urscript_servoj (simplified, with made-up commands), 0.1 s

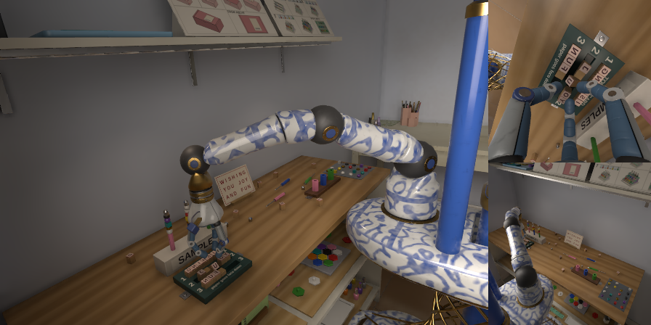R joints -61 58 -20 49 21 77 45, 415 502 81, -7 1 -100, 100 1 -7, 27, tips 0 -22 146, 19 11 146, -18 11 147. Torso joints 476. Base. Camera -116 929 546, 64 -70 -32, -76 -65 -9
servoj([-1.0720, 1.0210, -0.3468, 0.8546, 0.3589, 1.3478, 0.7842])
rq_move(207)
set_thumb([0.000, -0.022, 0.146])
set_index([0.019, 0.011, 0.146])
set_middle([-0.018, 0.011, 0.147])
set_torso([0.476])
set_base([0.000, 0.000, 0.0000])

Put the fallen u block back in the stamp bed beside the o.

servoj([-1.0782, 1.0287, -0.3474, 0.8746, 0.3646, 1.3208, 0.8046])
set_thumb([0.000, -0.021, 0.147])
set_index([0.018, 0.011, 0.147])
set_base([0.000, 0.000, -0.0001])
